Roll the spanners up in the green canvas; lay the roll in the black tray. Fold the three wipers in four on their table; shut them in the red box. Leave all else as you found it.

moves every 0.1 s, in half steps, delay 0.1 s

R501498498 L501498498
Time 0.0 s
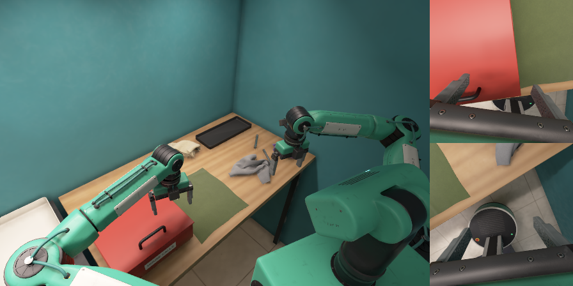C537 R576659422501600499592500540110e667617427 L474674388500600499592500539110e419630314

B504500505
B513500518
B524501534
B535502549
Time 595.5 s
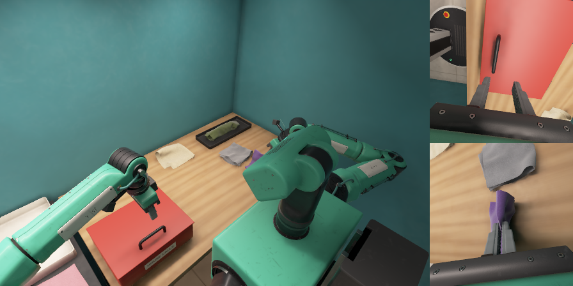C537 R568688470449586508568534565004e680661429 L460658371510599510431500573040e406618287

R535528524496502505500
R535528524496500505500
R534528526496500505500
R534530526496500505500
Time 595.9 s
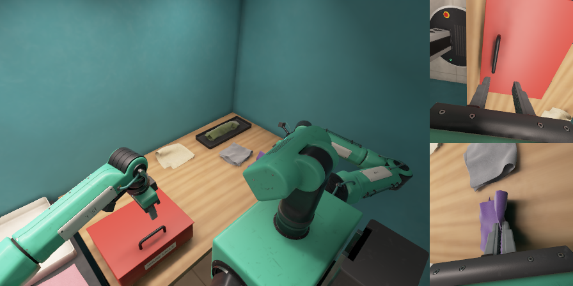C537 R575693474447584506567538563004e682664424 L460658371510599510431500573040e406618287

R534530526496500505500e504514482
R534528526e503514486
R531524524499500502500e503508490
R527518522499500502500e504502493
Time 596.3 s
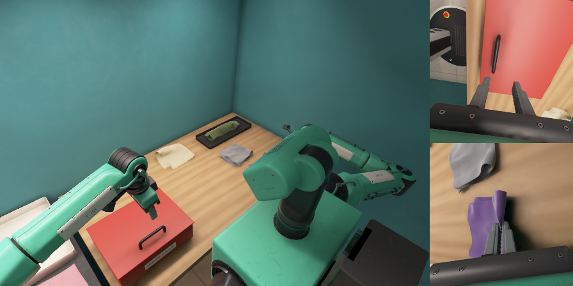C537 R583701481444583503566542562004e684667419 L460658371510599510431500573040e406618287

R521514517497500501500e501504498
R515510510
R507504504
hold
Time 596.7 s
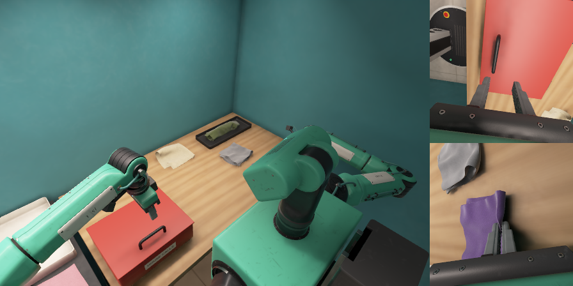C537 R587704485443582502565544562004e684667419 L460658371510599510431500573040e406618287

hold
hold
hold
R499496497
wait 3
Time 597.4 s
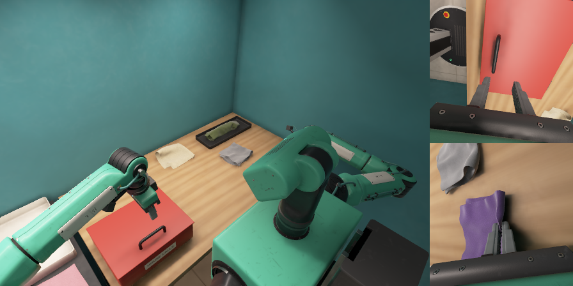C537 R587704485443582502566543562004e684667419 L460658371510599510431500573040e406618287

R501498498500500500510
R503500499500500500518
R504500500
R506496501
R515482505504500497500
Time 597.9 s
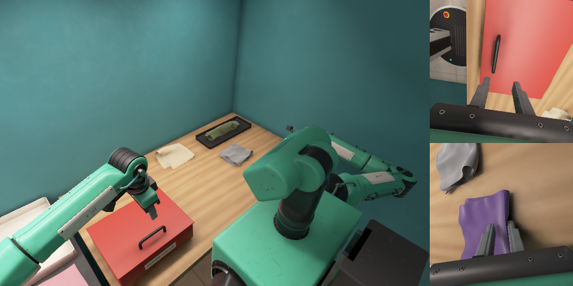C537 R587704485443582502566544562022e684667419 L460658371510599510431500573040e406618287

R523466507507500495504
R517446506510496489500
R506430505511494483500e493484528
R487430505511492483500e484478546
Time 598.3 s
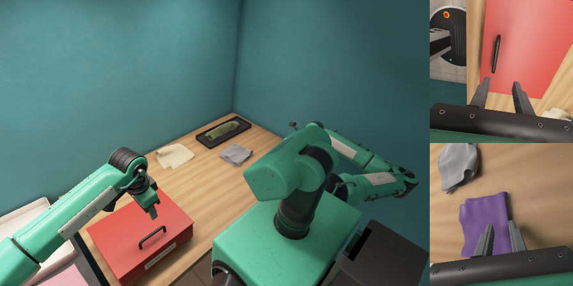C537 R591696487448585506567536565026e684665420 L460658371510599510431500573040e406618287

R473440505508490484504e479474557
R468456502506492487500e479474552
R471468499504494491500e482476542
R484482497e491484522
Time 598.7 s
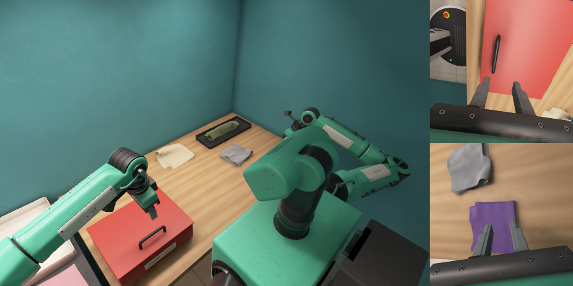C537 R586685488458590508566525571030e680660431 L460658371510599510431500573040e406617287

R495492497
hold
hold
R482492496504494497500
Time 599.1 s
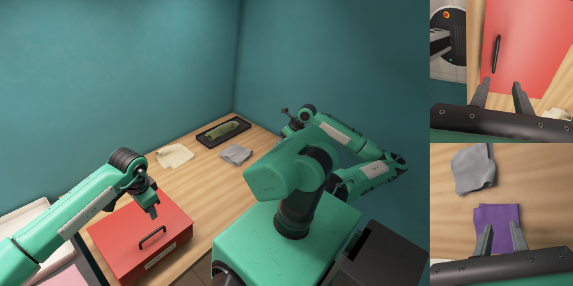C537 R585683488458591508566524571030e679659431 L460658371510599510431500573040e406618287

R460484496507486495500
R436476495509478491500
R420472494512472490503
R410472492512468488500
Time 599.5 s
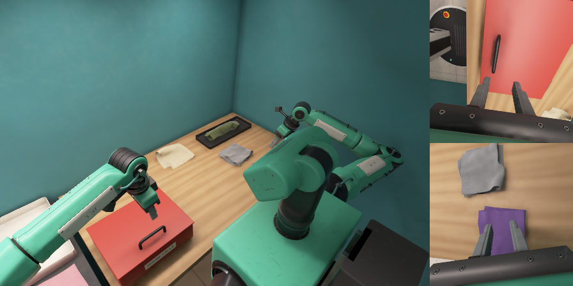C537 R575680488462592507558517580030e673652443 L460658371509599510431500573040e406618287

R411474490512468488500
R411476490512470488500
R411478490512470488500
R410482489514468489500e415442563
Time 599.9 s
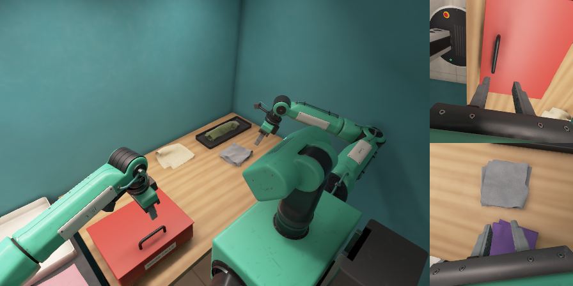C537 R556675487469595508538505592033e658640459 L460658371509599510431500573040e406618287

R408486488514468489503
R410490489512470490500
R406496487510470489500
R406498487507470490500
